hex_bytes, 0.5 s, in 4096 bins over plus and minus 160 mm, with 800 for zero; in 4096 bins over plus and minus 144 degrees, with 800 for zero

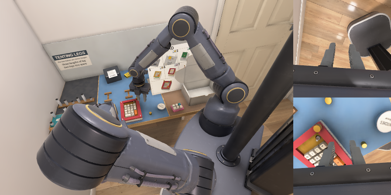R -93 654 633, 0 100 0, 94 0 -34, 31. L -181 615 325, 0 100 0, 90 0 43, 27. Base. Camera 1590, -7 71 70, 100 10 0

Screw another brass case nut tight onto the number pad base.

72393A80380580458BB8F800800800800800800C03800800800
